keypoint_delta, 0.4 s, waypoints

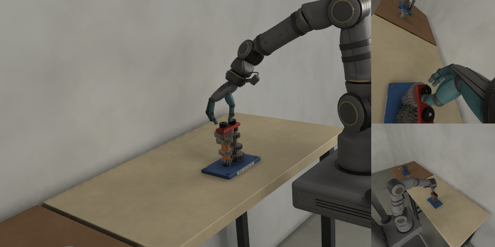R 63 457 1409, 2 100 0, -100 2 -7, 31, tips 13 18 105, 20 61 105, 5 61 106. Base. Camera 624, -3 31 95, 99 11 0

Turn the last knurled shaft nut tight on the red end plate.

R501501499470500548524499455t500500500i500500500m500500500 B500500500
